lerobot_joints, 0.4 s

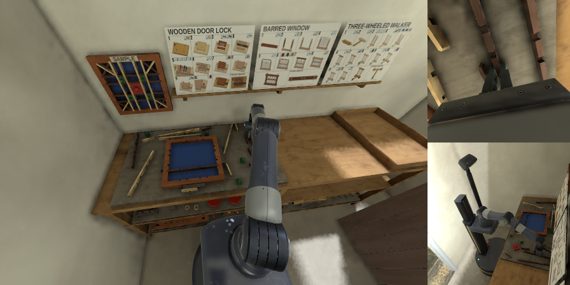R joints 19 81 25 0 73 -16, 696 -223 40, 1 0 -100, -7 -100 0, 9. Torso joints 545. Base. Head -8 48. Camera 20 141 769, 66 -10 -74, -15 -99 0
{"j1.pos": 19.5, "j2.pos": 81.2, "j3.pos": 24.8, "j4.pos": 0.4, "j5.pos": 73.2, "j6.pos": -15.6, "grip.pos": 9, "t1.pos": 544.9, "forward.pos": 0.0, "left.pos": 0.0, "turn_left.pos": 0.0, "pan.pos": -8.5, "tilt.pos": 47.9}

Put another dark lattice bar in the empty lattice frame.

{"j1.pos": 18.9, "j2.pos": 77.1, "j3.pos": 26.8, "j4.pos": 0.4, "j5.pos": 75.4, "j6.pos": -14.1, "grip.pos": 0, "t1.pos": 545.0, "forward.pos": 0.0, "left.pos": 0.0, "turn_left.pos": 0.0, "pan.pos": -8.5, "tilt.pos": 47.9}
